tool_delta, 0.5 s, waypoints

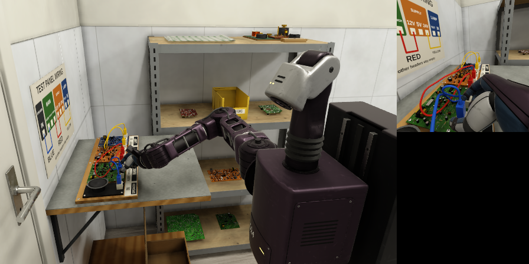R -266 516 939, -74 67 2, -11 -15 98, 18, tips 13 18 104, 13 61 105, 5 36 62, -8 34 54, -18 33 48. Base. Camera 1434, 1 37 93, 100 -2 0

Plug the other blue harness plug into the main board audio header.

R493510432500500500510t500494500i500506500m500500500r500500502l501500502 B500500500
